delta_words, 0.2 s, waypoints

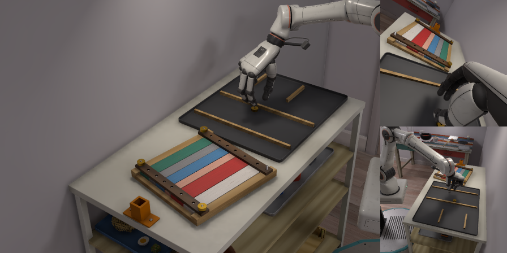R 197 1039 1728, 1 100 -1, -87 0 -50, 32, tips 22 40 177, 34 93 178, 9 93 178, -14 57 93, -30 55 84. Base. Camera 1132, -2 55 83, 100 4 0

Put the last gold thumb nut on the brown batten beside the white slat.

R left 1 away 7 tipaway 1 cw 9 open 1t500500500i500500500m500501500r500500500l500500500 B500500500
